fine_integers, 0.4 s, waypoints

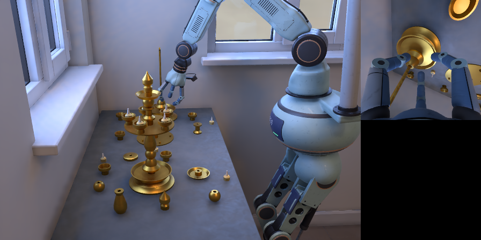R 496 -257 100, 30 -19 -93, 16 98 -14, 50, tips 0 -33 146, 28 16 147, -28 17 147. Base. Camera 525 1285 648, -5 -92 -39, -100 5 -1
49629,-25664,9951,1909,28039,-2390,4962,0,-3296,14642,2844,1636,14687,-2797,1686,14667,0,0,0

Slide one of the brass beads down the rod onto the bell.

48112,-25345,10559,5488,28090,-1583,3955,0,-2796,14542,2144,1236,14488,-2197,1286,14468,2,10,1
